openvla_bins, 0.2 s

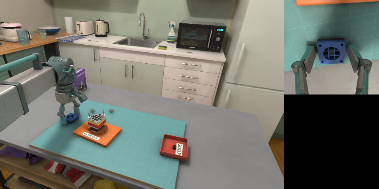R -310 96 752, -4 88 47, -44 40 -80, 63. Camera 1271, 4 -88 -47

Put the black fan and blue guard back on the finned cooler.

128 128 128 128 128 128 111
